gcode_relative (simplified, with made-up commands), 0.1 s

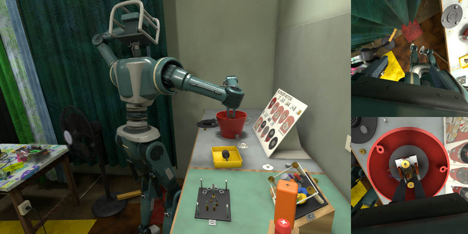R 429 -329 141, 0 0 -100, 56 -83 0, 21. L 248 252 523, 0 0 -100, 0 -100 0, 110. Base. Camera -627 -983 541, 64 70 -30, 72 -69 -8

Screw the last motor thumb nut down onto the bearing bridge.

T1 G91 G1 X-7.7 Y-6.6 Z0.8
